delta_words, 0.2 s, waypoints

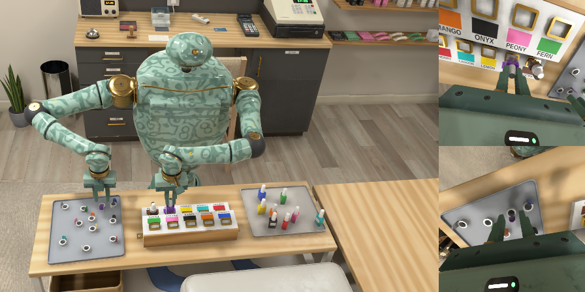R -325 1217 1155, 0 100 -1, 99 0 10, 30. L -67 1174 1123, 0 100 0, -98 0 -19, 14. Base. Camera 1268, 6 62 78, 100 -9 0

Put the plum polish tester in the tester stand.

R right 0 L near 1 close 14 B500500500
